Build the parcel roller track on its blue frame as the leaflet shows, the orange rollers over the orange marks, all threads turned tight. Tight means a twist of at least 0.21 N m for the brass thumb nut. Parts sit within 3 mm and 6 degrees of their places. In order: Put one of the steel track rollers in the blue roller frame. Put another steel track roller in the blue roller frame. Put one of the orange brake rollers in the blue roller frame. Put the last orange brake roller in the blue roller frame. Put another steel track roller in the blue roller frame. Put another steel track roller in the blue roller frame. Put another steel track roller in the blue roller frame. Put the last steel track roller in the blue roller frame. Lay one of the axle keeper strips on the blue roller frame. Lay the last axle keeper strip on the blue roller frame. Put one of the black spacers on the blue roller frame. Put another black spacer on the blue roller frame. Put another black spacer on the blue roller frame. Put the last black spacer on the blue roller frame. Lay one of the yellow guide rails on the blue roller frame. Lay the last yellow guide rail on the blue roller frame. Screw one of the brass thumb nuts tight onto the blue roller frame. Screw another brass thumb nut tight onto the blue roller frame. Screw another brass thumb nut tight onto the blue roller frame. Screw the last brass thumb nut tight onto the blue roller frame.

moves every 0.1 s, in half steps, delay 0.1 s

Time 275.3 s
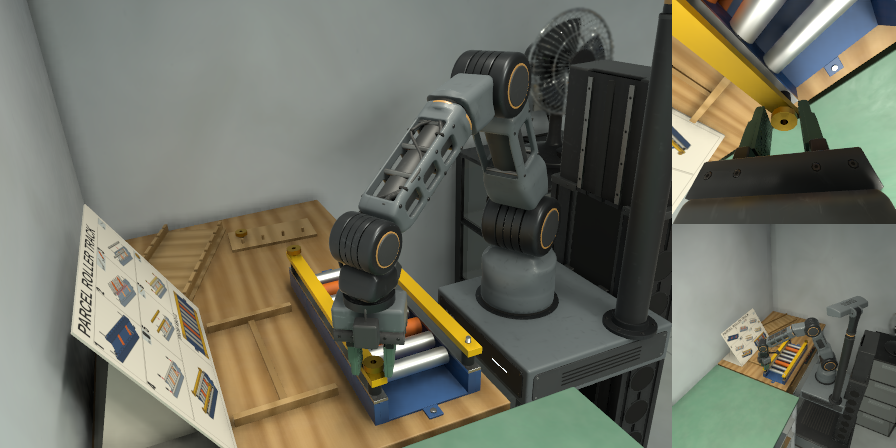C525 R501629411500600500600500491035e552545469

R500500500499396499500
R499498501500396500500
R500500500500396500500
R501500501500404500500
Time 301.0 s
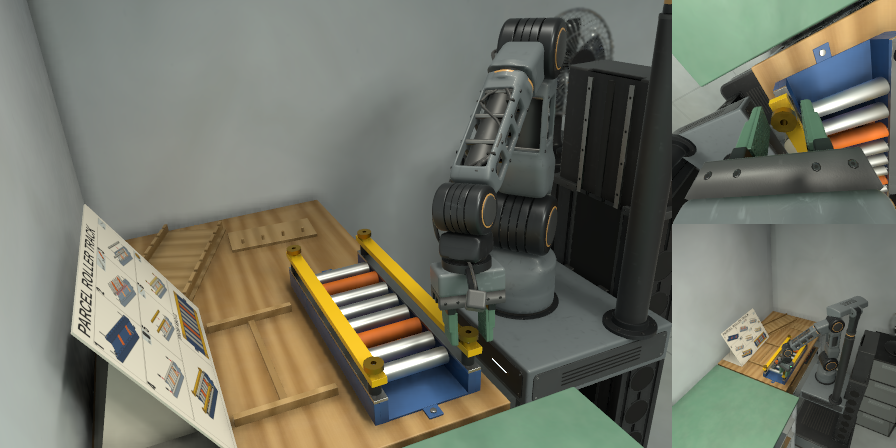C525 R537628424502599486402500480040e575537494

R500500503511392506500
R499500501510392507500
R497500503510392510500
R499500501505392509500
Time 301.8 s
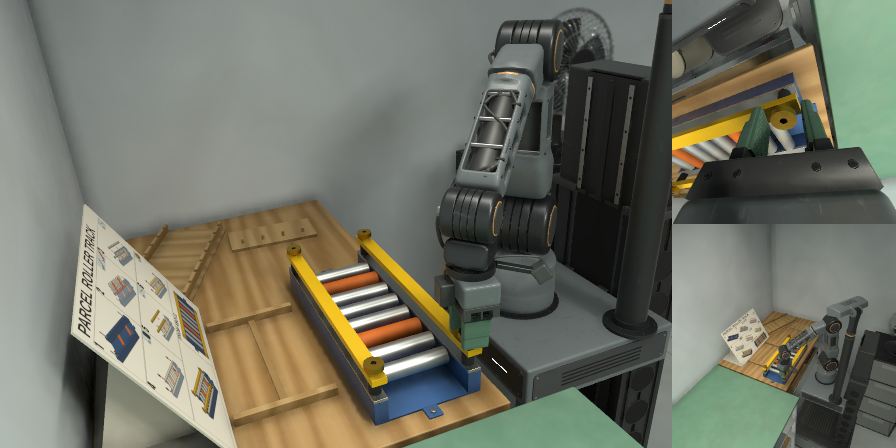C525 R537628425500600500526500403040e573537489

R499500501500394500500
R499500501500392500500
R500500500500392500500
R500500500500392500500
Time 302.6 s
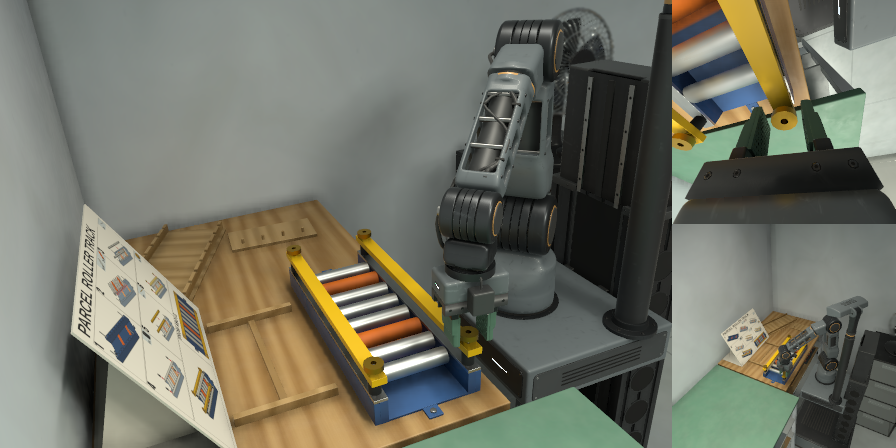C525 R537628425500600500595500531040e573537489

R500500500500392500500
R500500500500392500500
R500500500500392500500
R500500500500392500500
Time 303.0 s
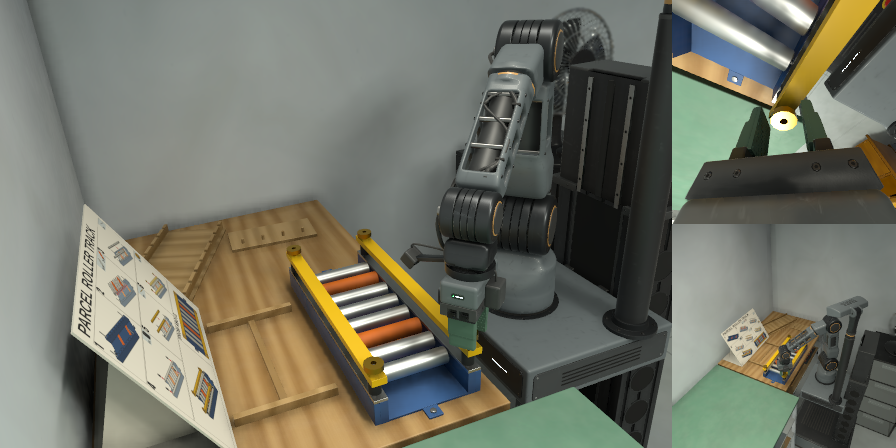C525 R537628425500600500542500591040e573537489

R500500500501392499500
R500500500501392499500
R500500500499392499500
R500500500499418499500
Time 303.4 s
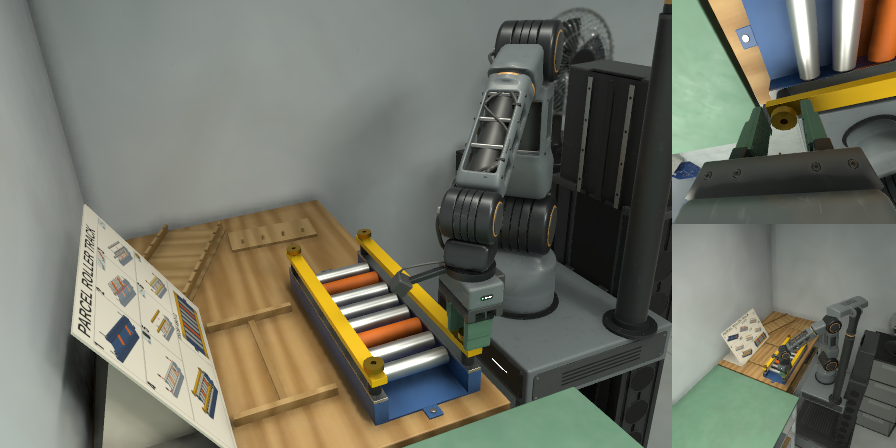C525 R537628425500600500463500593040e573537489

R499500501500460500500
hold
R500500500
hold
R500500500500500500460
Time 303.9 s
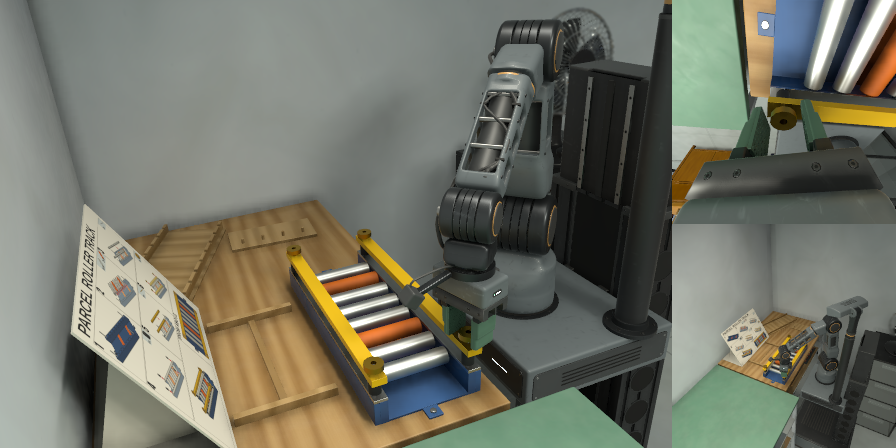C525 R537628425500600500439500579040e573537489

hold
hold
hold
hold
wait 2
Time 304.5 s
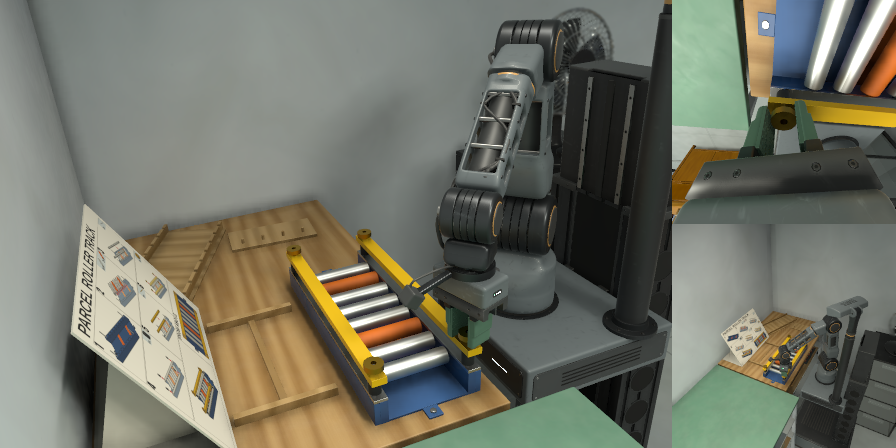C525 R537628425500600500439500579028e573537489

hold
R500500500500524500500
R500500500500566500500
R500500500500596500500
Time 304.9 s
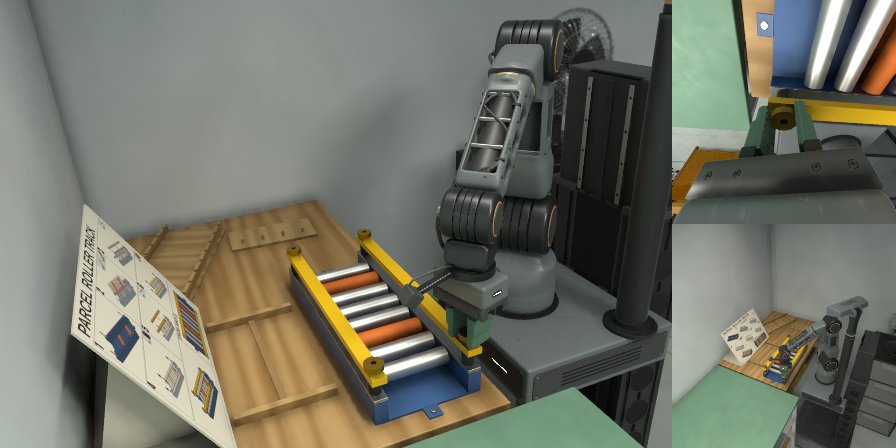C525 R537628425500600500444500583027e573537489

R500500500500606500500
R500500500501608501500
R500500500501608501500
R500500500501608501500
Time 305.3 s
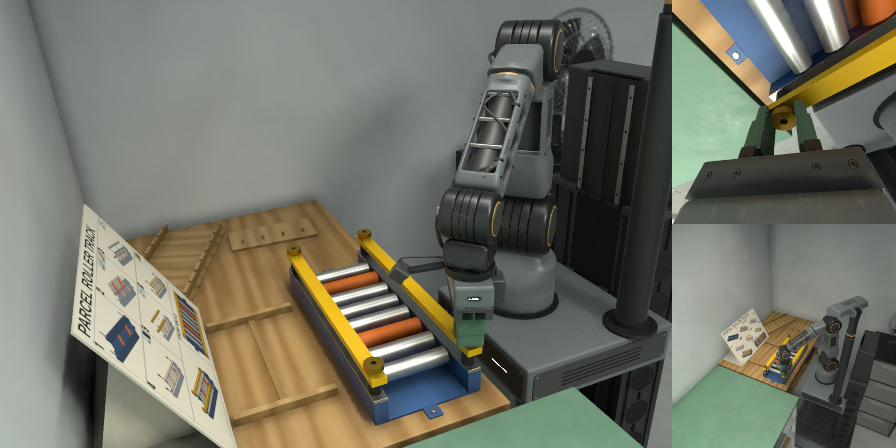C525 R537628425500600500517500599027e573537489

R500500500501606501500
R500500500501606501500
R500500500501608501500
R500500500501608501500
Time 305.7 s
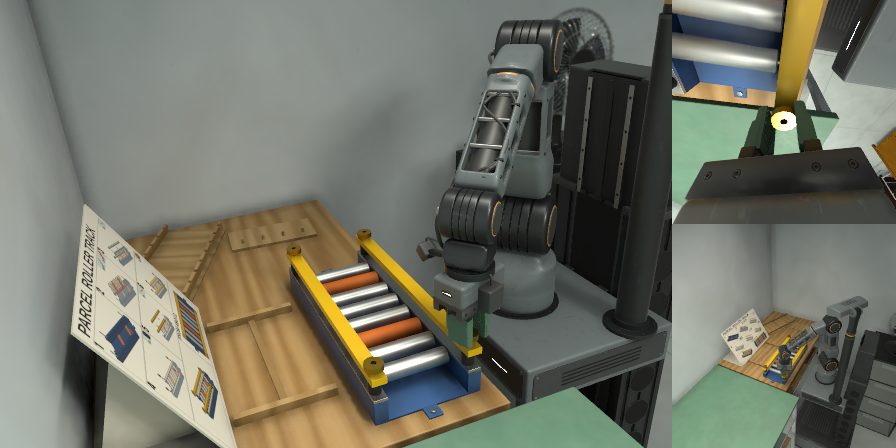C525 R537628425500600500583500556027e573537489

R500500500501608501500
R500500500501606501500
R500500500501606501500
R500500500501608501500
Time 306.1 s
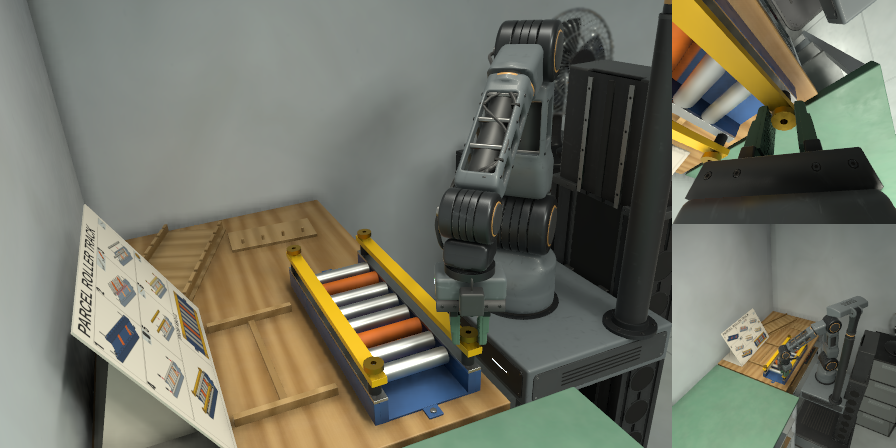C525 R537628425500600500598500479027e573537489

R500500500501608501500
R500500500501608501500
R500500500501606501500
R500500500501606501500
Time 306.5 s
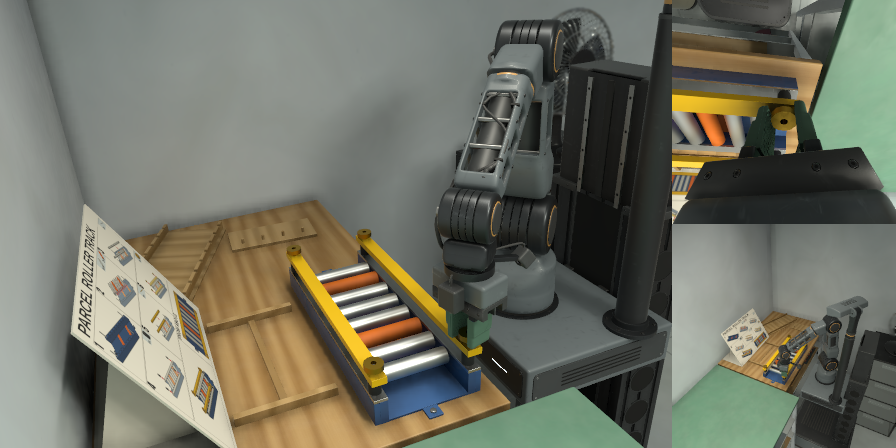C525 R537628425501600499552499414027e573537489

R500500500503606503500
R500500500503608503500
R500500500501608501500
R500500500500608500500
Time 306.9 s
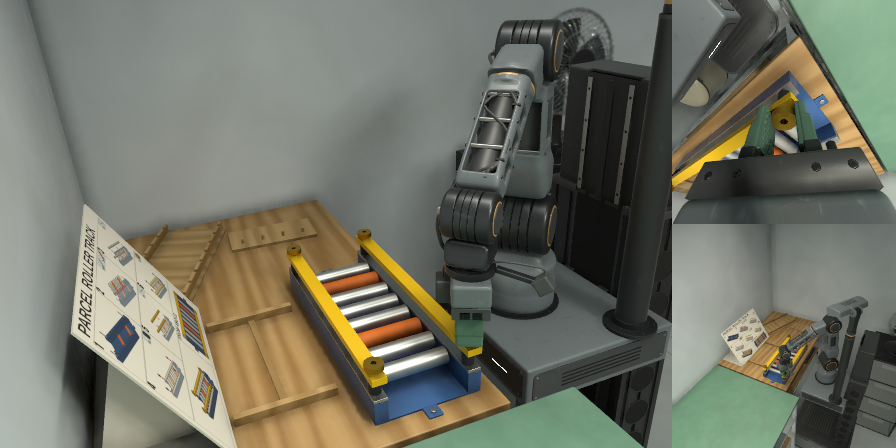C525 R537628425500600499474499403027e573537489

R500500500500608500500
R500500500501608501500
R500500500501606501500
R500500500500606500500
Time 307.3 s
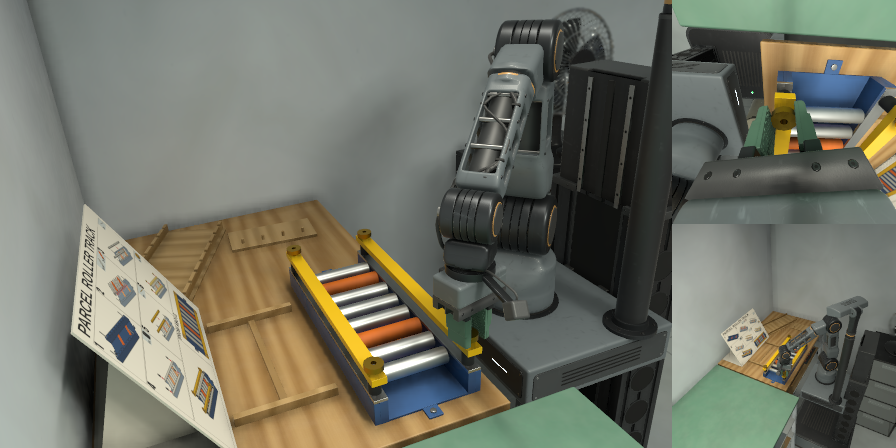C525 R537628425500600500412500452027e573537489

R500500500500608500500
R500500500501584501500
R500500500500540500500
R500500500500510500500
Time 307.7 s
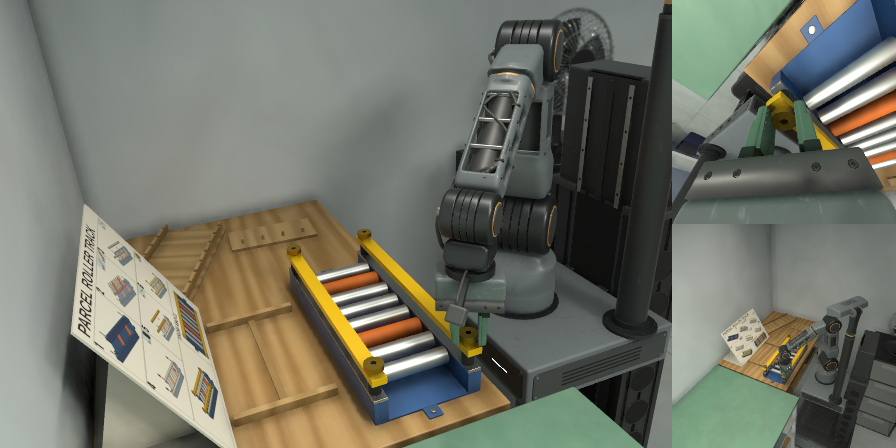C525 R537628425500600500403500524027e573537489

hold
hold
R500500500500500500510
R500500500500500500508
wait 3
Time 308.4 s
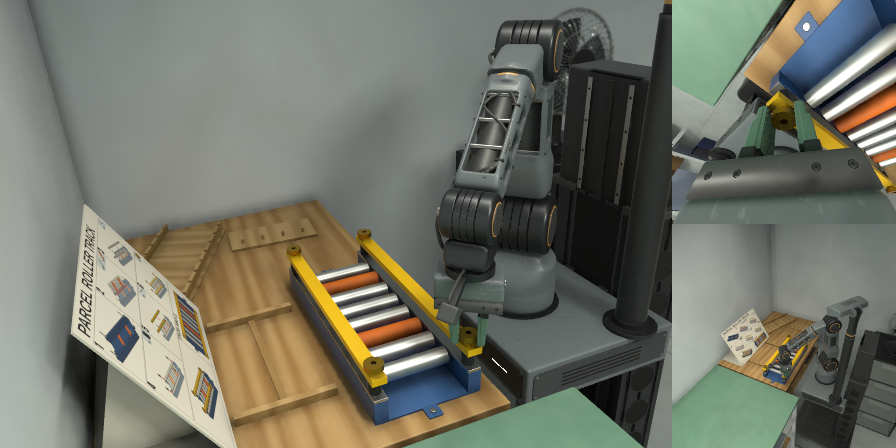C525 R537628425500600500404500528027e573537489

hold
R500498500500476500500
R500498500500434500500
R500500500500406500500
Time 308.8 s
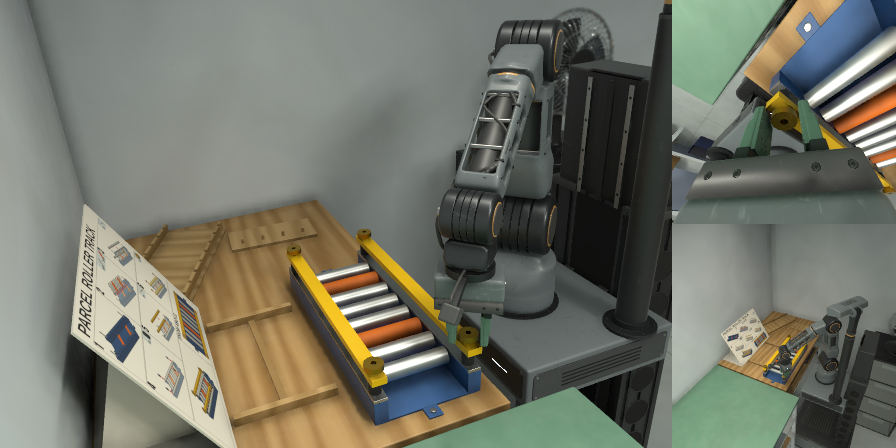C525 R537628425500600500402500521035e573537489

R500500500500398500500
R500500500501396499500
R500500500501396499500
R500500500499396499500
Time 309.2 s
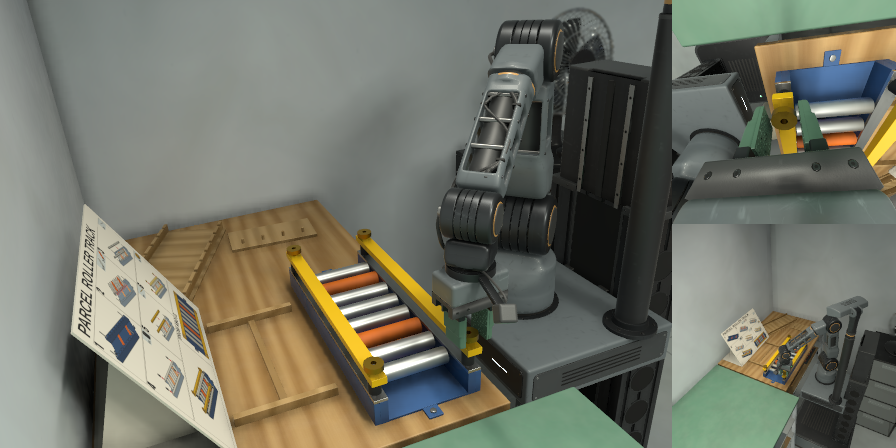C525 R537628425500600500413500450035e573537489

R499500501499396499500
R499500501500396500500
R500500500500396500500
R500500500501396499500
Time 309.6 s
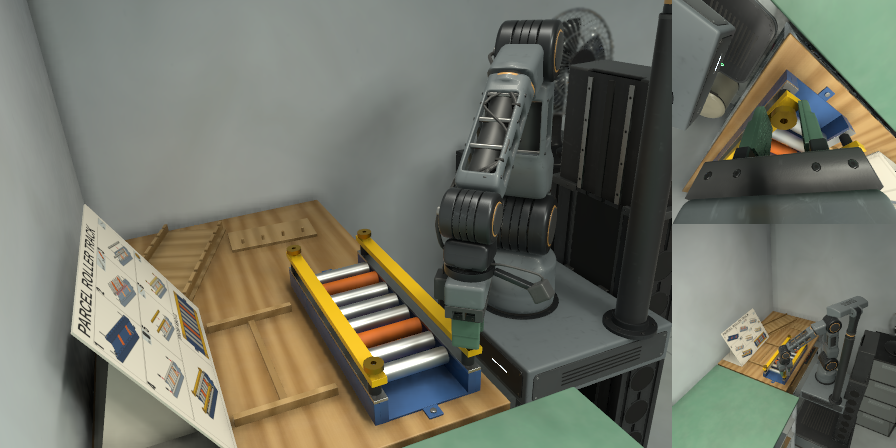C525 R537628425500600500474500403035e573537489

R500500500501396499500
R500500500499396499500
R500500500499396499500
R500500500500396500500
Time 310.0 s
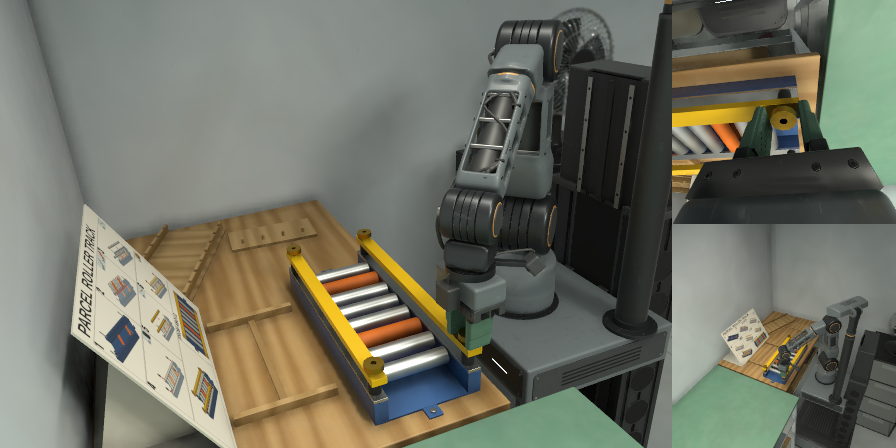C525 R537628425500600500550500414035e573537489

R500500500500396500500
R500500500500396500500
R500500500501396499500
R500500500501396499500
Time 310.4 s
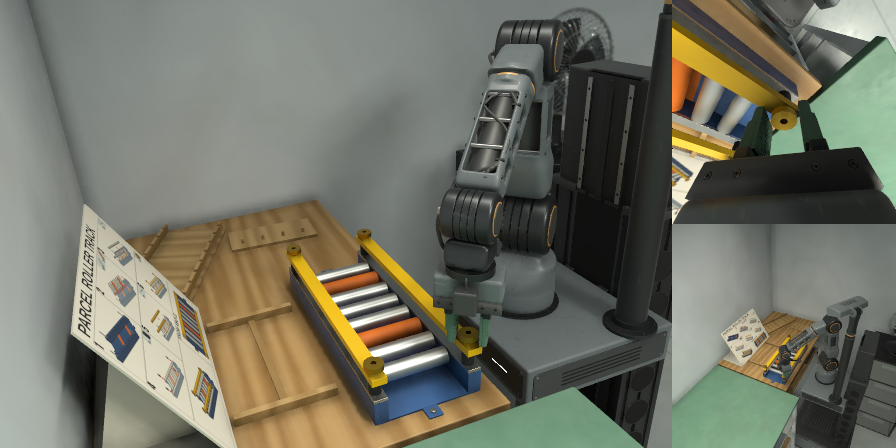C525 R537628425500600500597500475035e573537489

R500500500499396499500
R500500500499396499500
R500500500500396500500
R500500500500396500500
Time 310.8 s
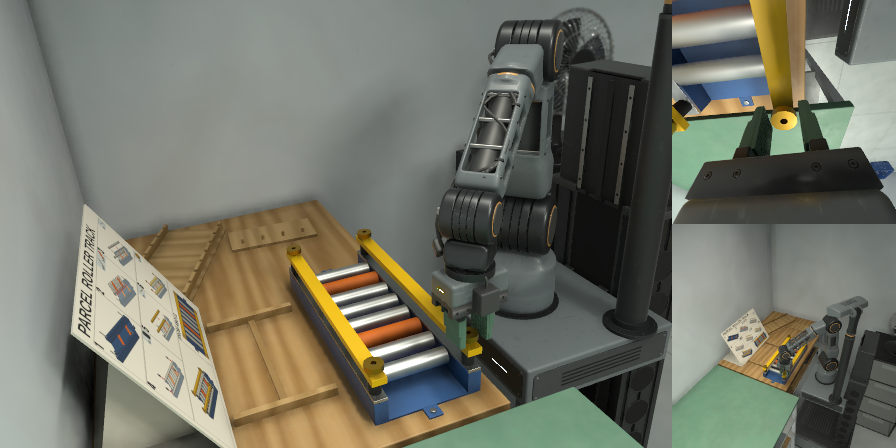C525 R537628425500600500586500550035e573537489

R500500500500396500500
R500498500500396500500
R500498500500396500500
R499500501499396499500
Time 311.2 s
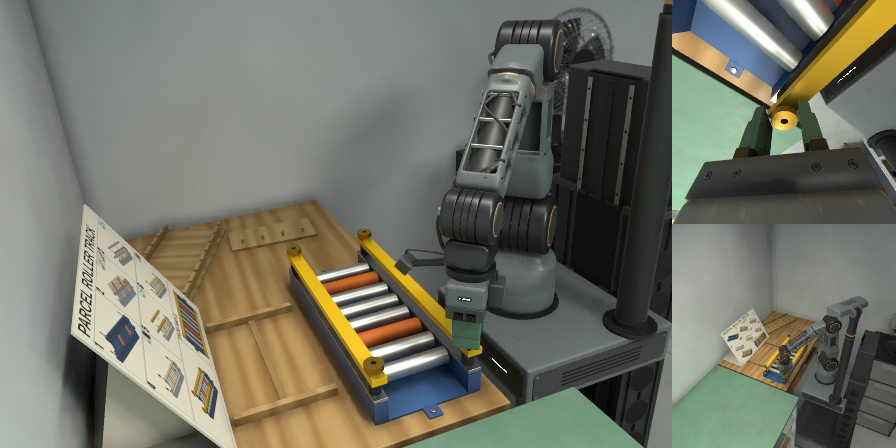C525 R537628425500600500525500597035e573537489

R499500501500396497500
R500500500500420500500
R500500500500462500500
R500500500500490500500
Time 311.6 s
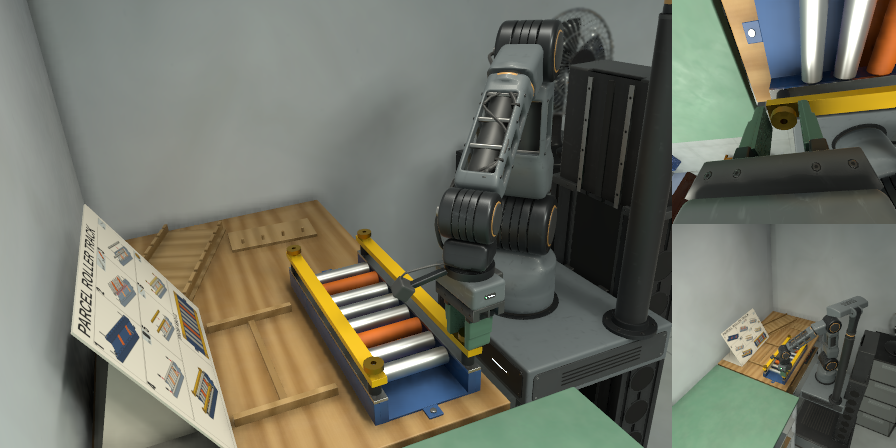C525 R537628425500600500456500590035e573537489

hold
hold
R500500500500500500465
hold
hold
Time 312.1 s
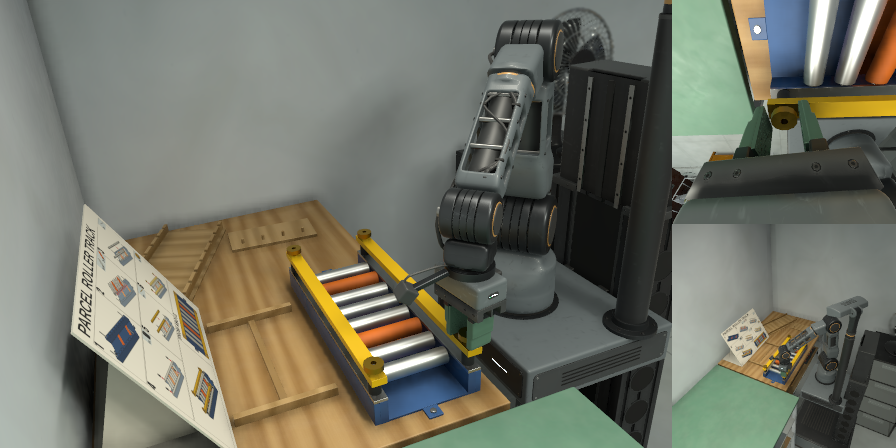C525 R537628425500600500451500587035e573537489

hold
hold
hold
R500500500500524500500
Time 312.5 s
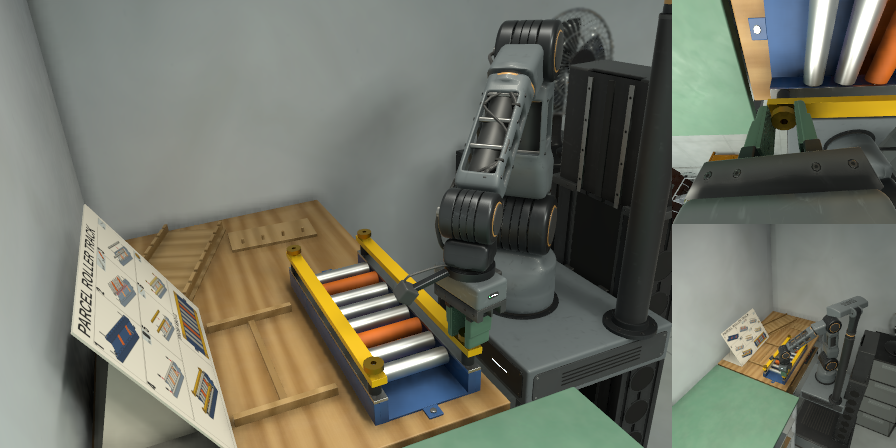C525 R537628425500600500451500587027e573537489

R500500500500566500500
R500500500500594500500
R500500500501604501500
R500500500501604501500
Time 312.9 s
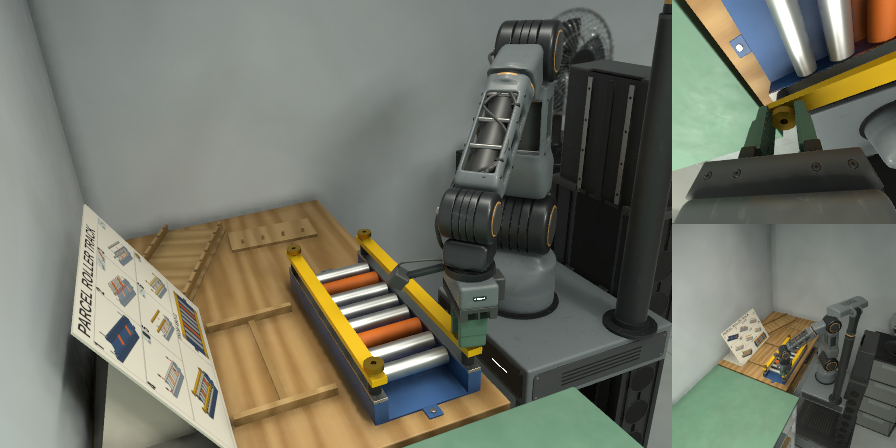C525 R537628425500600500501500600027e573537489

R500500500501604501500
R500500500501604501500
R500500500501604501500
R500500500501604501500
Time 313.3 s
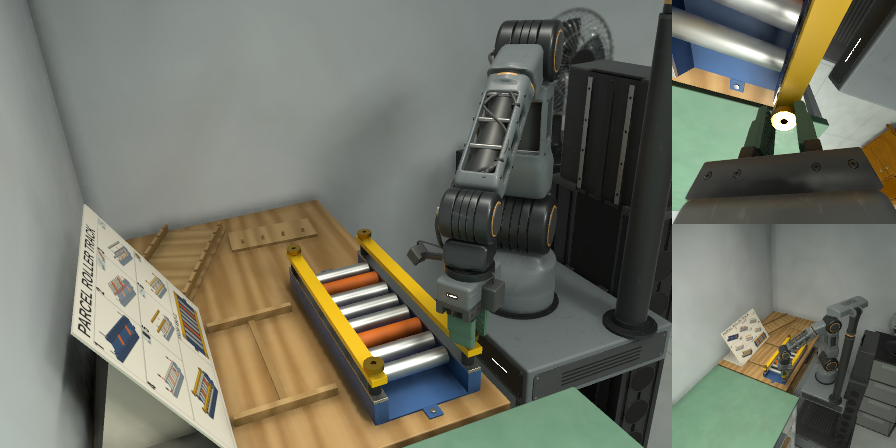C525 R537628425500600500572500570027e573537489

R500500500501604501500
R500500500501604501500
R500500500501604501500
R499500499501604501500
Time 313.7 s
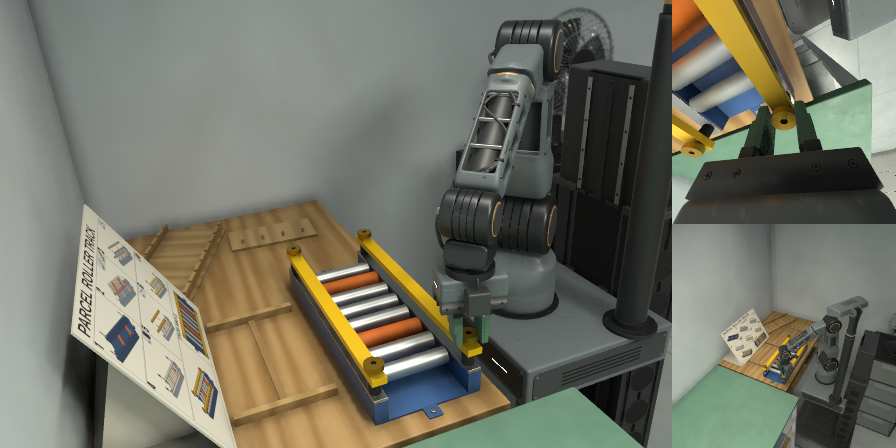C525 R537628425500600500600500499027e573537489

R499500499501604501500
R499500499500604503500
R499500499500604503500
R499500499500606503500
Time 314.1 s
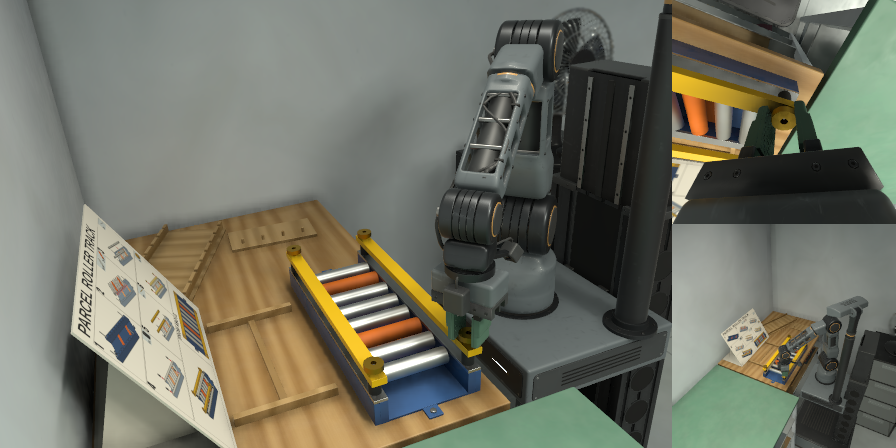C525 R537628425500600500570500429027e573537489

R499500499501604501500
R499500499501604501500
R499500499501604501500
R497500500501606501500
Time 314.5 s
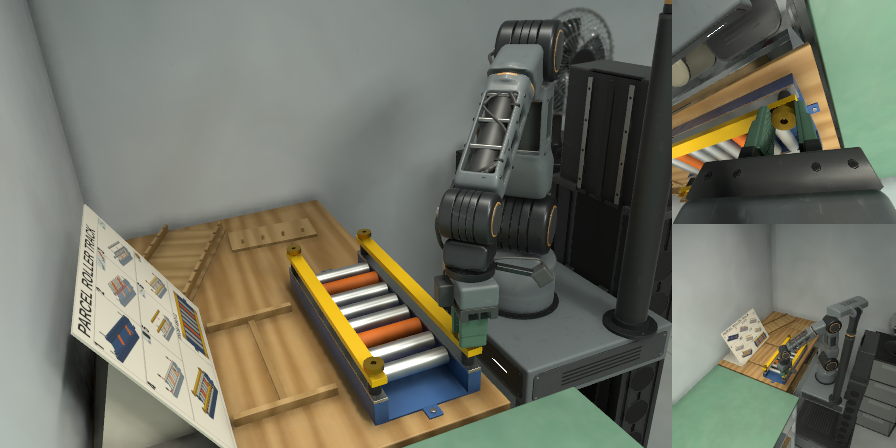C525 R537628425501600499499499400027e573537489

R499500501501604501500
R499500501503604503500
R499500501503604503500
R499500501501604501500
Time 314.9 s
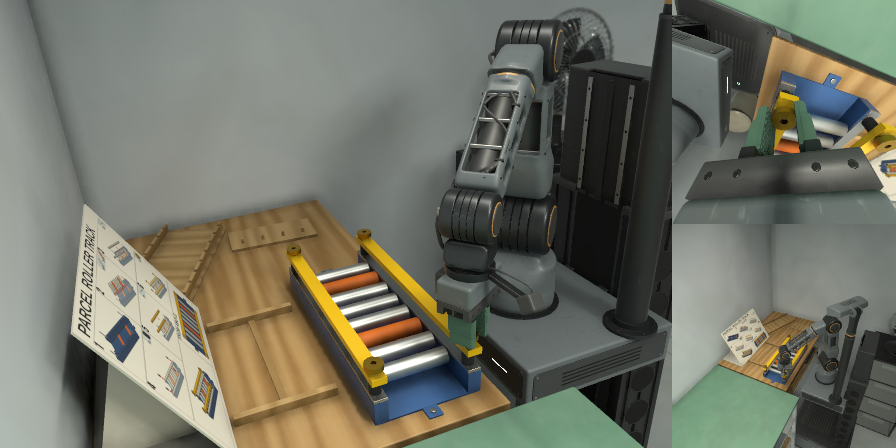C525 R537629425500600500428500430027e573537489

R499500501501604501500
R499500501501604501500
R499500501501604501500
R500500500501582501500
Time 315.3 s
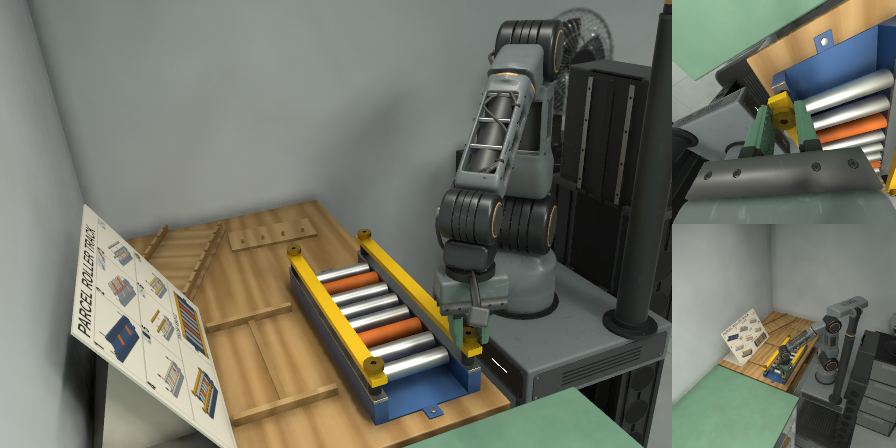C525 R537629425500600500400500501027e573537489

R500500500501540501500
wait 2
R500500500500500500510
R500500500500500500508
hold
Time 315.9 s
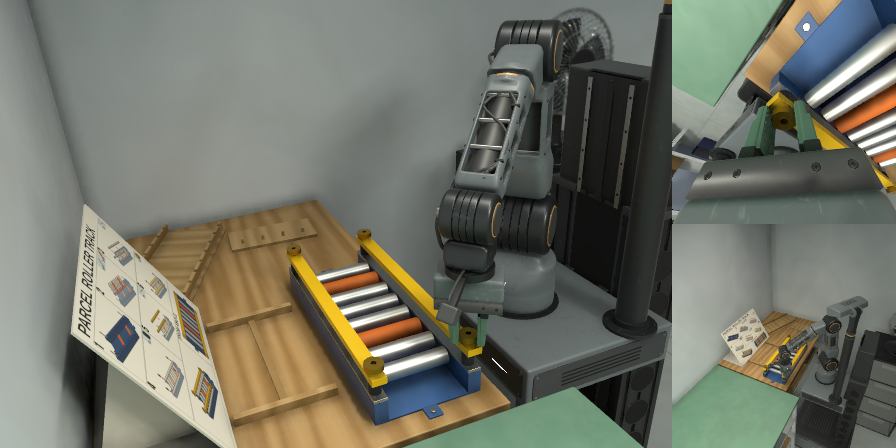C525 R537629425500600500404500528027e573537489

hold
R500500500500492500500
R499500501500456500500
R499500501500418500500
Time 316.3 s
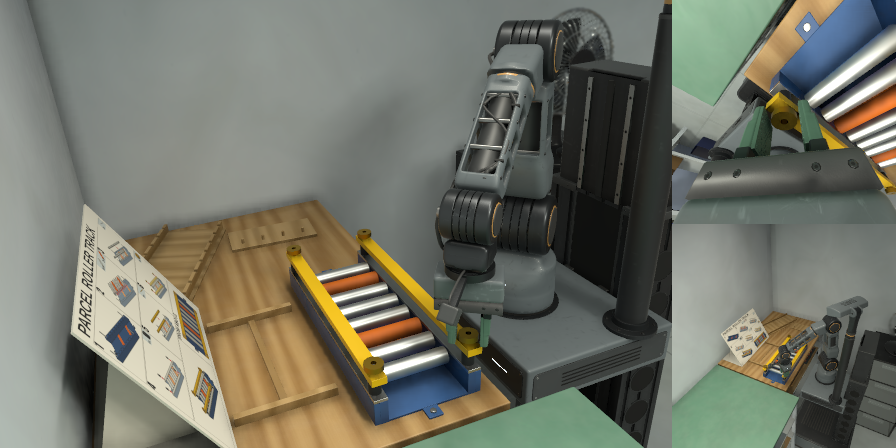C525 R537629425500600500403500526035e573537489

R500500500500400500500
R500500500500396500500
R500500500500396500500
R500500500500396500500
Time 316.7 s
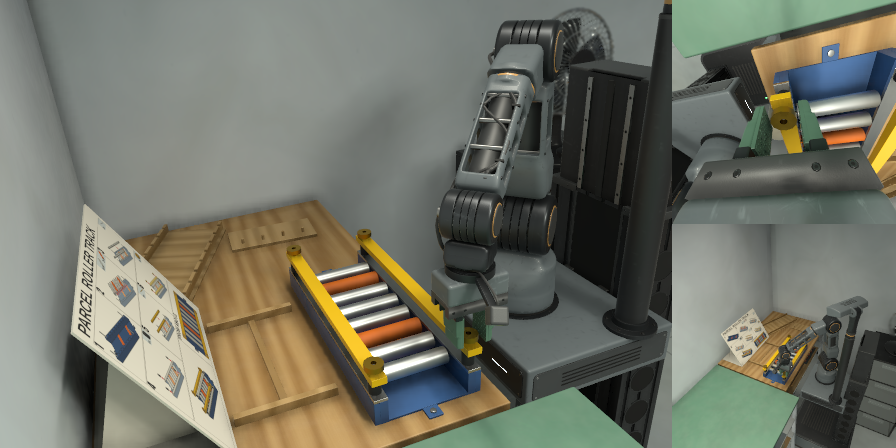C525 R537629425500600500409500459035e573537489

R500500500501394499500
R500500500500396497500
R500500500499396499500
R500500500500396500500
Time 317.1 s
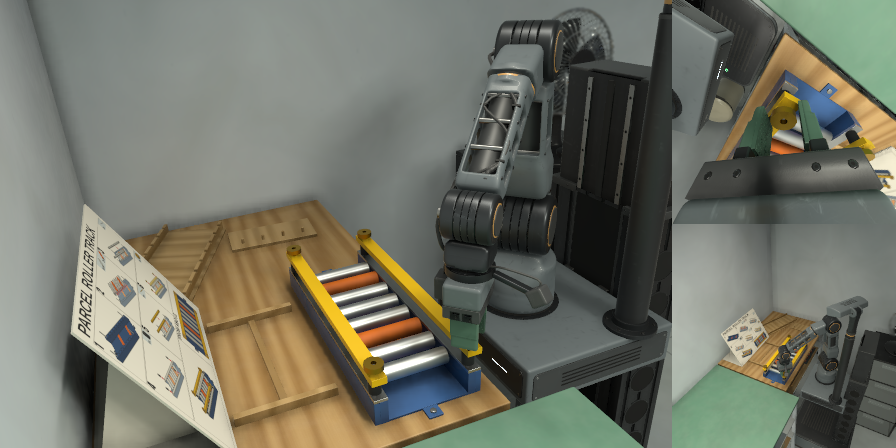C525 R537629425500600500465500406035e572537489

R500500500500396500500
R500500500501396499500
R500500500501396499500
R500500500499396499500
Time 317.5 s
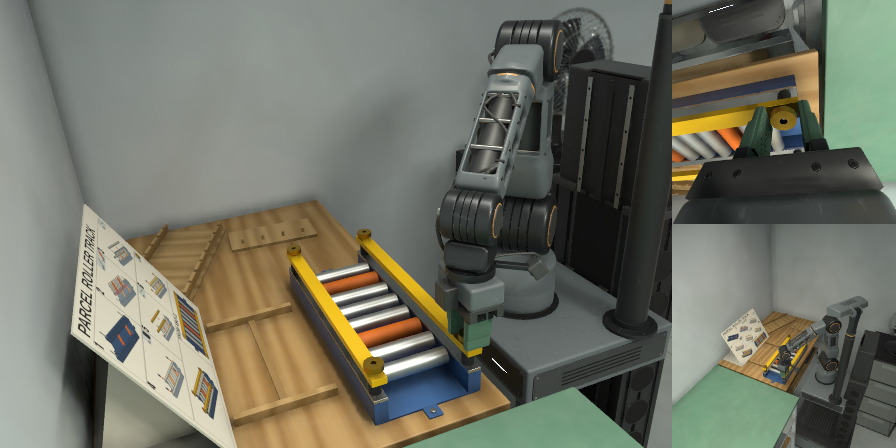C525 R537629425500600500542500409035e573537489

R500500500499396499500
R499498501500396500500
R500500500500396500500
R500500500500396500500
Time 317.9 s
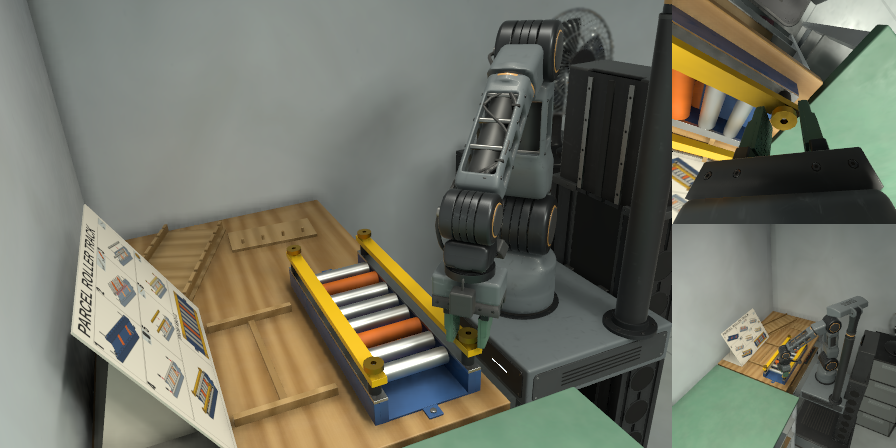C525 R537629425500600500594500465035e573537489

R500500500500396500500
R500500500501396499500
R500500500501396499500
R500500500499396499500
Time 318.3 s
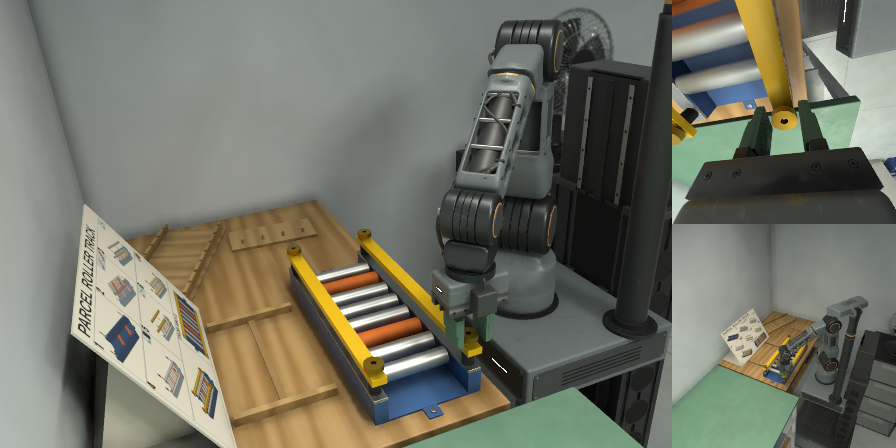C525 R537629425500600500591500542035e573537489

R500500500499396499500
R500500500500404500500
R500500500500438500500
hold
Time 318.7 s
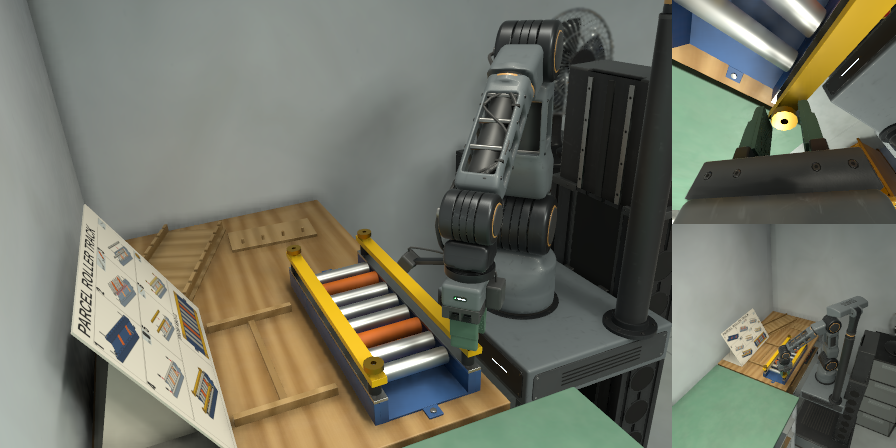C525 R537629425500600500537500593035e573537489

hold
hold
R500500500500500500465
hold
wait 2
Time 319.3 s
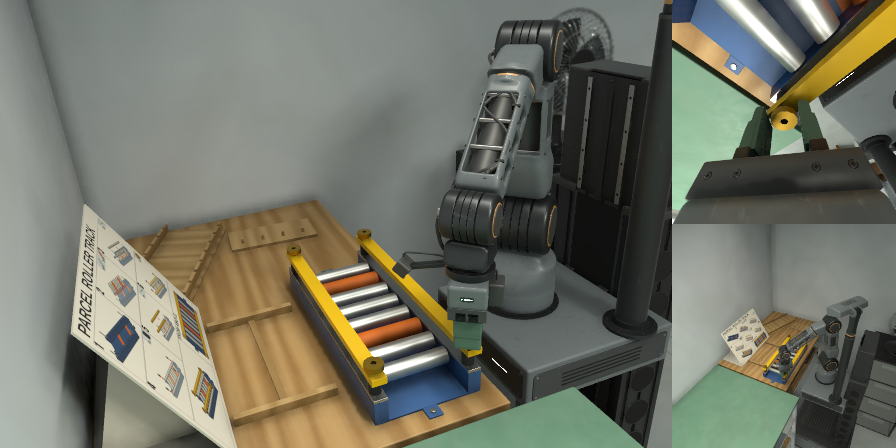C525 R537629425500600500527500596035e573537489

hold
hold
R500500500500524500500
R500500500500566500500
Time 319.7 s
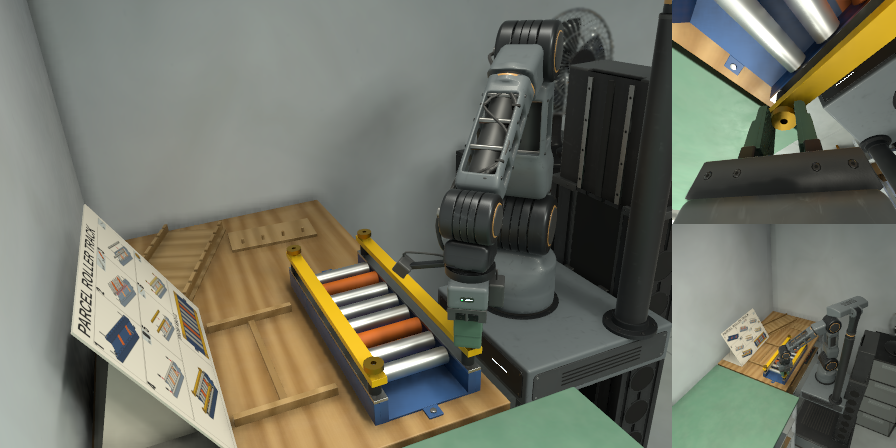C525 R537629425500600500527500596027e573537489

R499500501500594500500
R499500501501602501500
R499500501501604501500
R500500500501604501500
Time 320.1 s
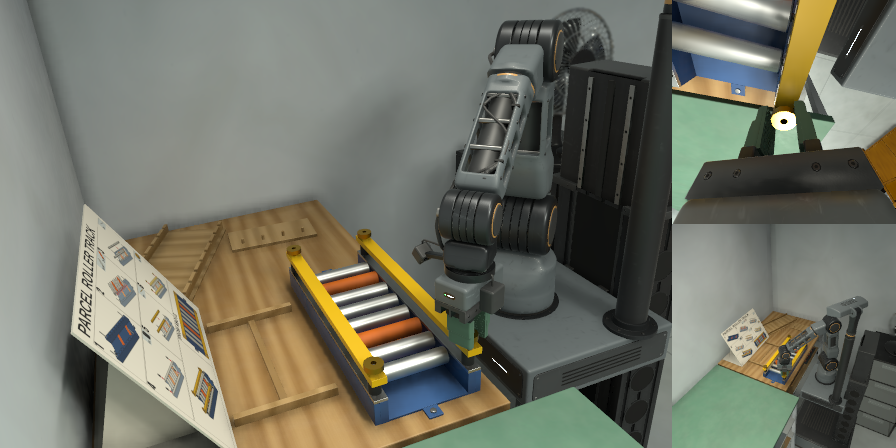C525 R537629425500600500578500563027e573537489

R500500500501604501500
R500500500501604501500
R500500500501606501500
R500500500501604501500
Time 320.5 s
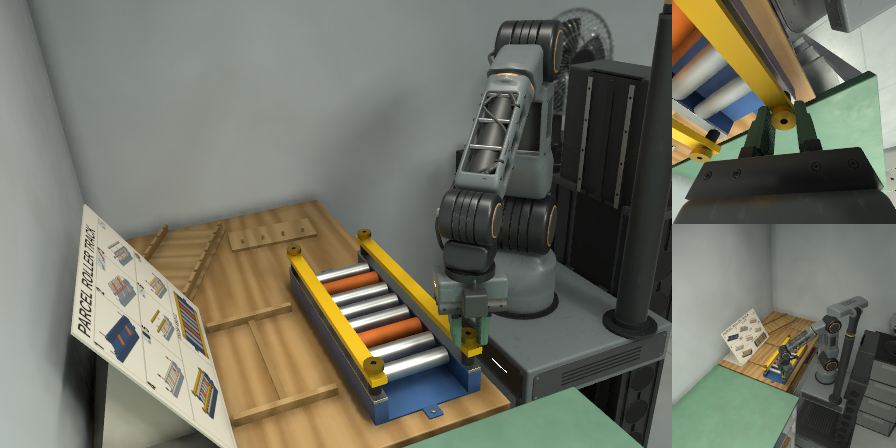C525 R537629425500600500599500489027e572537489

R500500500500604503500
R500500500500604503500
R500500500501604501500
R500500500501604501500
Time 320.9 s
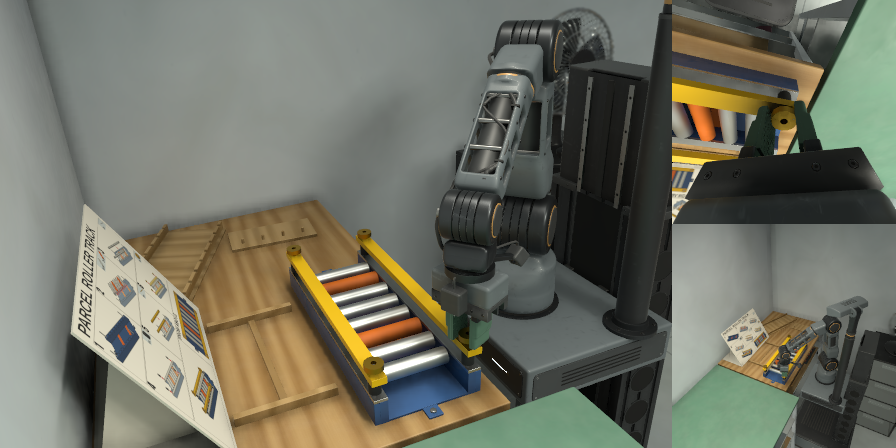C525 R537629425500600500563500422027e573537489

R500500500501604501500
R500500500501604501500
R500500500501604501500
R500500500501606501500
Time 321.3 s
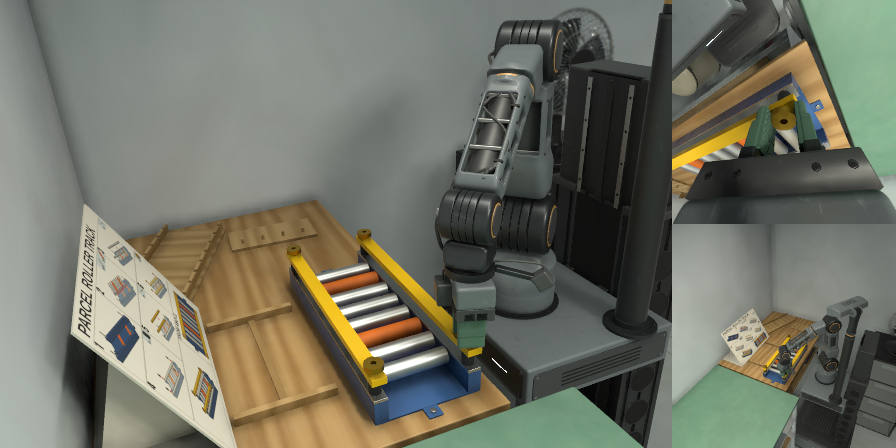C525 R537629425500600499489499401027e573537489

R500500500501604501500
R500500500501604501500
R500500500501604501500
R500500500501604501500
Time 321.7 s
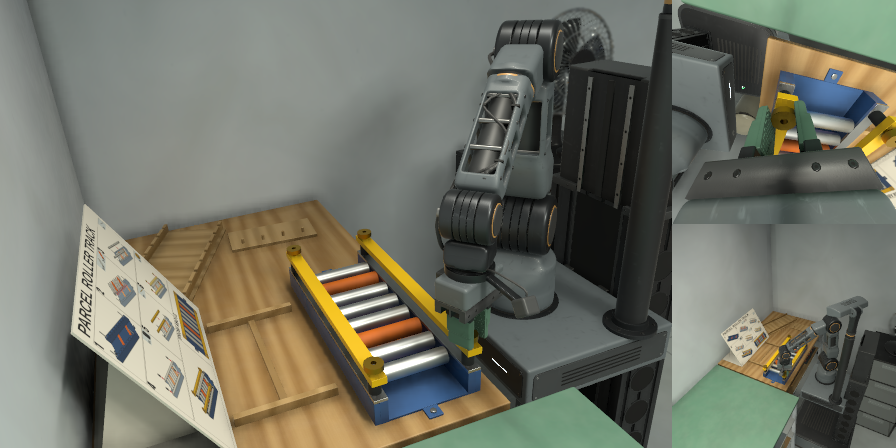C525 R537629425500600499422499437027e573537489

R500500500501604501500
R500500500501604501500
R500500500500582500500
R500500500500540500500
